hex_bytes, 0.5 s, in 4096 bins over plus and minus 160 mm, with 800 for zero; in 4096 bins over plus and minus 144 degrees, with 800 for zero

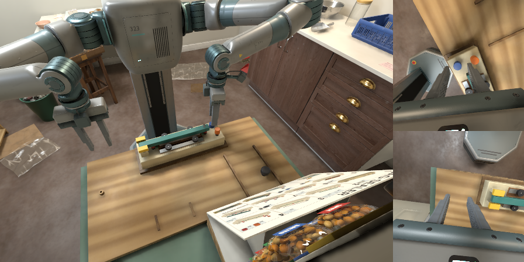R -322 516 418, 0 100 0, 93 0 36, 46. L 70 561 594, 0 100 0, 8 0 -100, 48. Base. Camera 688, 0 73 68, 100 0 0

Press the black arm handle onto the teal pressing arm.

800800800800800800A40BCBC9F787800800800A0C800800800
